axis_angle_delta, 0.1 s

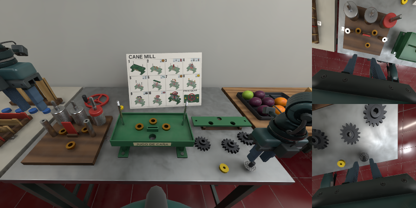R 323 -334 51, 0 0 -100, -1 -100 0, 32. L 390 359 212, 0 -1 -100, -1 -100 1, 41. Base. Head 0 38. Camera 116 0 433, 79 0 -61, 0 -100 0

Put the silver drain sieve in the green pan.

right position: -0.1 0.0 -0.3
left position: 0.0 0.4 0.0; rotation: 0.43 -0.03 0.90 0.4
base: 0.0 0.0 0.0
head: -0.1 0.0
